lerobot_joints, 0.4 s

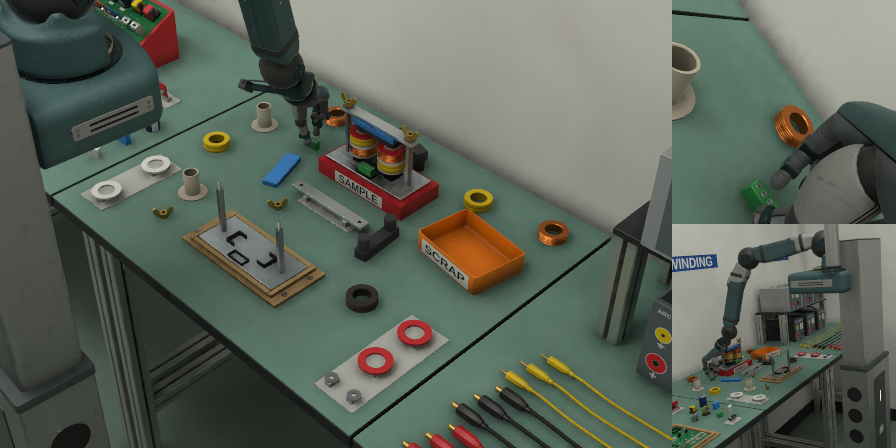R joints -19 89 75 -21 -2, 612 206 31, 1 -2 -100, 93 36 0, 9, tips 16 30 124, 16 63 125, 6 44 74. Torso joints 916. Base. Camera -419 -1095 1136, 50 60 -62, 76 -65 -1
{"j1.pos": -19.1, "j2.pos": 88.9, "j3.pos": 74.7, "j4.pos": -20.6, "j5.pos": -2.4, "grip.pos": 9, "thumb_x.pos": 15.6, "thumb_y.pos": 29.7, "thumb_z.pos": 124.0, "index_x.pos": 15.8, "index_y.pos": 63.2, "index_z.pos": 125.5, "middle_x.pos": 6.1, "middle_y.pos": 43.6, "middle_z.pos": 74.1, "t1.pos": 916.1, "forward.pos": 0.0, "left.pos": 0.0, "turn_left.pos": 0.0}

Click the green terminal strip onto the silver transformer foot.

{"j1.pos": -19.8, "j2.pos": 91.4, "j3.pos": 72.3, "j4.pos": -21.6, "j5.pos": -12.4, "grip.pos": 9, "thumb_x.pos": 15.4, "thumb_y.pos": 29.6, "thumb_z.pos": 123.8, "index_x.pos": 15.7, "index_y.pos": 62.6, "index_z.pos": 125.2, "middle_x.pos": 6.0, "middle_y.pos": 43.7, "middle_z.pos": 74.1, "t1.pos": 916.1, "forward.pos": 0.0, "left.pos": 0.0, "turn_left.pos": 0.0}
